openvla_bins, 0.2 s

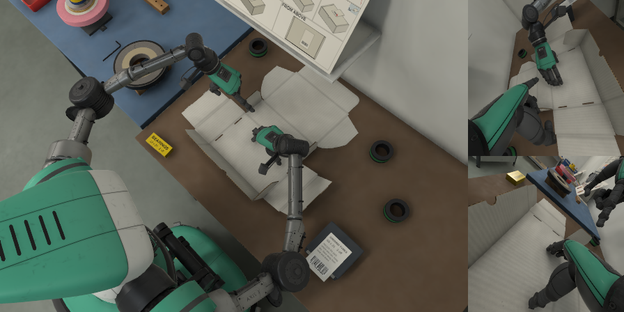R 108 -19 1258, 11 34 93, -65 -68 33, 96, tips 15 -12 123, 21 106 124, 4 107 125, -13 107 122, -28 101 104. L -25 -184 1207, -4 29 96, -91 -41 9, 56, tips 16 -21 107, 26 -142 99, 7 -44 75, -10 -40 66, -21 -39 60. Base. Camera 1183, -11 -37 -92

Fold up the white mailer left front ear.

128 128 128 128 128 128 255 128 128 128 128 128 128 128 128 128 128 128 128 128 128 128 93 136 127 131 110 127 148 128 128 128 128 128 128 128 128 128 128 128 128 128 128 128 128 128 128
